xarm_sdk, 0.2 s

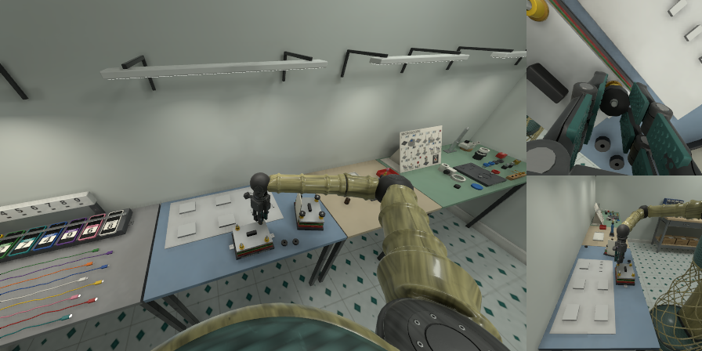R 650 -189 114, 1 0 -100, 50 -86 0, 27. Base. Camera 131 -27 830, 73 -25 -64, -32 -95 0
arm.set_servo_cartesian([649.9, -189.0, 113.6, 179.9, -0.4, 30.3])
arm.set_gripper_position(203)
base.move(0.0, 0.0, 0.0)

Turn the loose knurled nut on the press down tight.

arm.set_servo_cartesian([648.9, -190.0, 114.3, 180.3, -0.6, 5.3])
arm.set_gripper_position(145)
